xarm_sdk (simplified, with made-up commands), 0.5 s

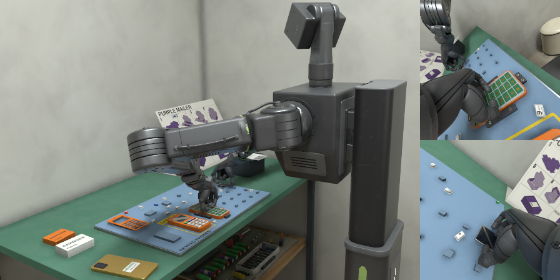R 475 -149 13, 1 14 -99, 100 -9 0, 24, tips 13 14 90, 14 65 91, 5 36 63, -8 33 56, -18 33 50. L 378 80 18, -2 3 -100, -3 100 3, 9, tips 15 -24 90, 15 -55 91, 5 -37 62, -8 -34 54, -18 -33 49. Base. Camera -352 1107 545, 56 -80 -23, -82 -57 -3
right.set_servo_cartesian([475.1, -149.2, 13.0, 180.0, -8.0, 84.9])
right.set_gripper_position(258)
right.move_thumb(13.0, 13.7, 90.3)
right.move_index(13.5, 65.0, 91.2)
right.move_middle(5.5, 36.5, 62.5)
right.move_ring(-8.0, 33.3, 55.5)
right.move_little(-18.2, 32.7, 50.0)
left.set_servo_cartesian([378.0, 80.4, 18.2, 178.0, -1.4, -178.2])
left.set_gripper_position(97)
left.move_thumb(14.9, -23.9, 90.4)
left.move_index(14.6, -54.8, 91.5)
left.move_middle(5.3, -36.7, 62.2)
left.move_ring(-8.2, -33.5, 54.5)
left.move_little(-18.4, -33.2, 48.7)
base.move(0.0, 0.0, 0.0)

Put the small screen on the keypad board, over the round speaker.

right.set_servo_cartesian([475.1, -149.7, 9.5, 179.9, -8.0, 84.9])
right.set_gripper_position(217)
right.move_thumb(14.0, 17.7, 90.3)
right.move_index(13.5, 60.0, 91.2)
right.move_middle(5.5, 36.7, 61.9)
right.move_ring(-8.1, 33.7, 54.9)
right.move_little(-18.1, 32.7, 50.0)
left.set_servo_cartesian([377.9, 80.4, 18.0, 178.0, -1.4, -178.2])
left.move_thumb(15.0, -24.0, 90.4)
left.move_index(14.5, -54.8, 91.4)
left.move_middle(5.3, -36.9, 62.4)
left.move_ring(-8.2, -33.4, 55.1)
left.move_little(-17.5, -33.3, 49.6)
base.move(-0.1, 0.1, 0.0)
